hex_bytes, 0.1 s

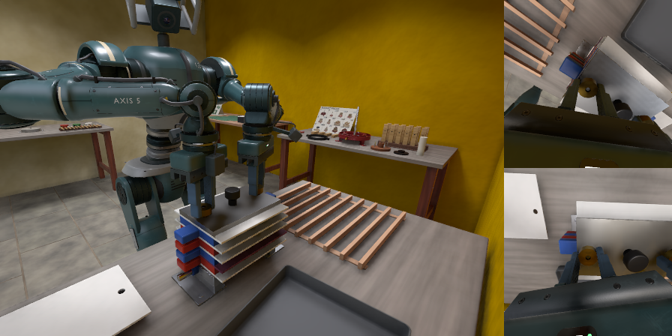R -95 231 447, 0 100 0, 49 0 87, 31. L 15 233 557, 0 100 1, -38 1 -93, 31. Base. Camera 406, 0 31 95, 100 -2 0

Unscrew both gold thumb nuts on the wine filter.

7FD8037FF8087F5696C9E8008008008027FB696CA8800800800
